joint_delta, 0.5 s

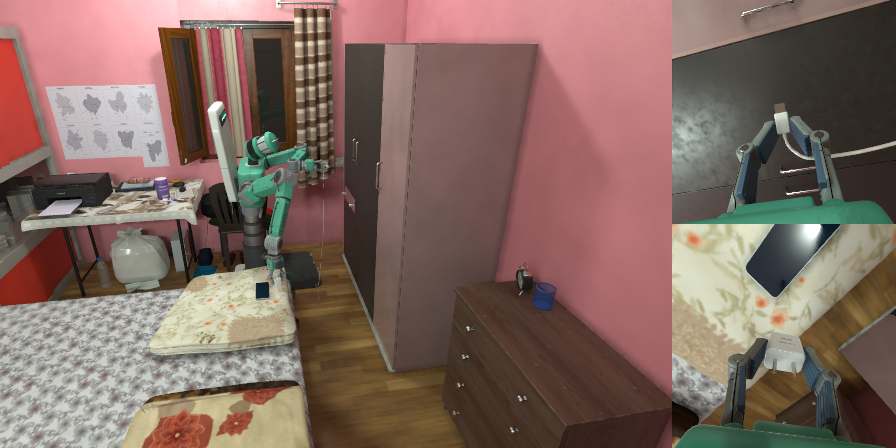R joints 132 40 -64 104 57 -36 -61, 154 -743 763, 1 1 -100, 84 54 1, 41. L joints 103 13 92 122 14 99 3, 507 -33 1159, 98 -18 0, 0 0 -100, 16. Torso joints 232. Base. Camera 197 -2572 1892, 13 90 -41, 99 -15 0

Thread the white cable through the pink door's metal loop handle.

R500499500501500500500491 L500501500500500499500484 B504500497
